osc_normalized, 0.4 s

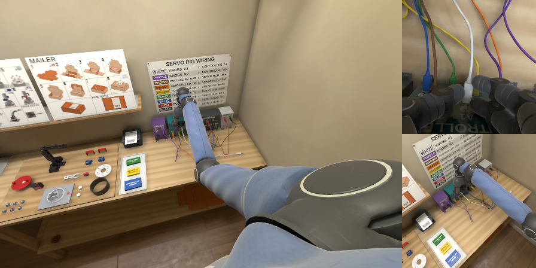R 944 -434 108, 4 10 -99, 27 96 11, 7, tips 0 -17 177, 15 13 178, -15 12 177. Base. Head -34 45. Camera 126 -51 944, 59 -39 -71, -55 -83 0

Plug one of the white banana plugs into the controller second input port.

[0.038, -0.019, 0.006, 0.002, 0.004, 0.034, 1.00, 0.000, 0.078, -0.047, 0.000, -0.062, -0.031, 0.000, -0.062, -0.030, 0.000, 0.000, 0.000, 0.000, 0.000]
